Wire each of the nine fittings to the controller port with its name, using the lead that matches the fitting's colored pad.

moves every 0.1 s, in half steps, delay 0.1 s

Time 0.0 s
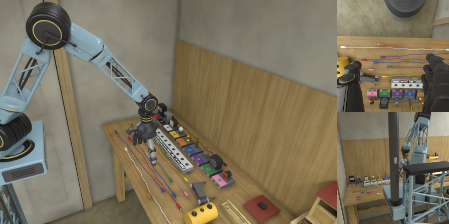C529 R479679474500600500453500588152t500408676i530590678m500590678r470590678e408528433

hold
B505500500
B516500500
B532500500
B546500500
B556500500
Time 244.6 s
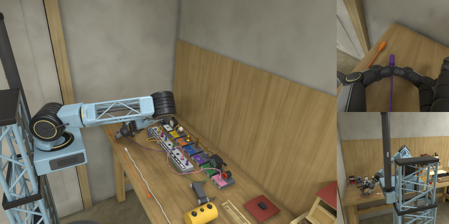C529 R420734595447563556561483577000t500487658i530619662m500507661r470616663e498613479

R500442500i500493505m500490494r500495504
R498468500t500507496m500489494r500495503
R500492500i500495503m500489493
Rt500508496i500495503m500488493r500497502
Rt500508495i500495503m500487492r500497502
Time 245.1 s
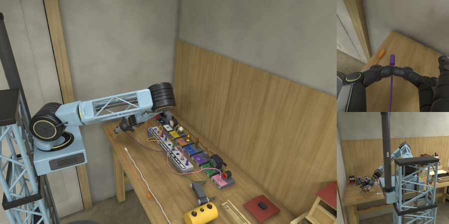C529 R420725595447564556561483577000t500488658i530612667m500507661r470609668e497606478

Rt500509495i500494504r500496502
Ri500495503m500486491r500496502
Rt500509494i500496503m500485490r500496502
R512482494501498496500t500510494i500496502m500484490r500497502
R528458484500498490500i500496502r500496502
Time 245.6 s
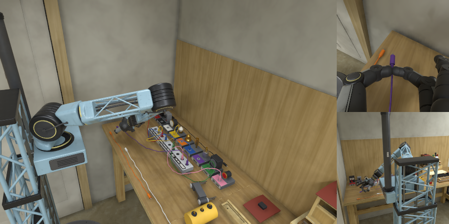C529 R420725595447563556561483577000t500488658i530605671m500507661r470604671e496605477

R549448474499494479500t500511493m500483489r500497502
R559458466499492469500i500497502m500482488r500496502
R567470466498488463500
R571476461496488462500t500512492i500499501m500481487r500499500
R572478461496488462500i500501499m500480487r500502499
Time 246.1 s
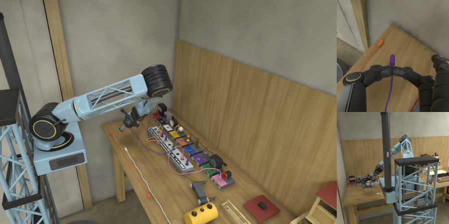C529 R435715588459575553551471581000t500488658i530600674m500507661r470599674e487577476

R573482459496488462500t500513492i500503498m500480486r500504498
R572484461496486462500i500504498m500479486r500504498
R573486459496486462500t500514491i500504498m500478485r500504498
R575486458494486462500i500503498r500504498
R577488458494484462500t500515490m500477483
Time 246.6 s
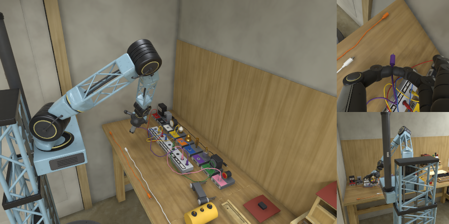C529 R454711577480586547529459586000t500488658i530604672m500507661r470604672e473556478

R577488458494482464500m500476483
R580488457494482464500m500476482
R582488455494482464500t500516489m500475482r500499500
R583488453494482464500m500474481
R585490452493482466500i500499501r500499501
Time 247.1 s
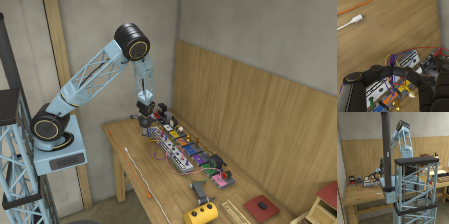C529 R474708566501591542502458591000t500488658i530605671m500507661r470605671e462544481

R589490451492480465500t500517488m500473480
R592492449491480467500t500518488m500473479r500499501
R594492448491478467500t500518487i500498501m500472478r500498501
R597494444489480469500r500498501
R597492444489480469500t500519487i500498501m500471477r500498501
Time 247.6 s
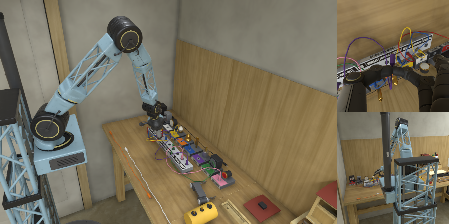C529 R498706553519590538474467591000t500488658i530604672m500507661r470604672e456540483

R596492446488482471500t500519486m500470476
R598494447488482473500i500499501r500498501
R599498445489484475500t500520485i500498501m500469475
R599498445489484477500r500498501
R598502447488486479500t500521485i500498501m500468474
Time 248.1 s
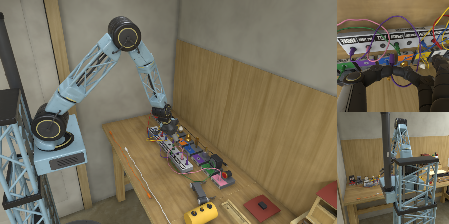C529 R523705539534588534453484587000t500489658i530601673m500507661r470602673e458541484

R599508451488488481500t500521484m500468473r500498501
R599520461491490484500i500498501m500467472r500498501
R595530472493492486500t500522484m500466472r500498501
R579540485494494488500t500522483i500498501m500466471r500498501
R564548500i500498501m500465470r500498501
